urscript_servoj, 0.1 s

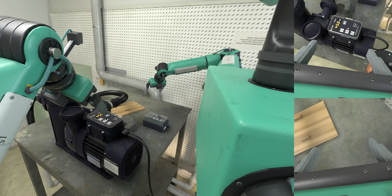R joints 52 108 -64 115 -115 62 70, 424 -684 171, 34 -40 -85, -75 -66 1, 110. L joints 66 18 -37 123 -99 98 -8, 461 -18 360, 15 -67 -73, -97 3 -23, 110. Torso joints 720. Base. Camera 197 288 534, 25 -89 -39, -96 -29 5
servoj([0.9109, 1.8803, -1.1252, 2.0090, -2.0141, 1.0773, 1.2146]) # right
rq_move(1) # right
servoj([1.1601, 0.3180, -0.6417, 2.1439, -1.7271, 1.7025, -0.1446]) # left
rq_move(0) # left
set_torso([0.720])
set_base([0.000, 0.000, 0.0000])

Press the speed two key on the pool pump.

halt
